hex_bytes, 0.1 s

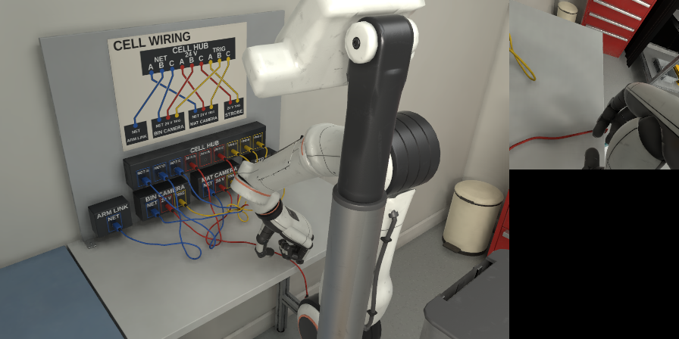R 65 744 910, -23 97 10, 93 19 30, 8, tips 24 46 154, 25 88 157, 9 61 105, -14 57 94, -30 55 85. Base. Camera 772, 1 47 88, 100 -1 0

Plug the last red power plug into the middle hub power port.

7EF8118557FF7F4802F0A800800800800800800800800800800800800800800800800800800
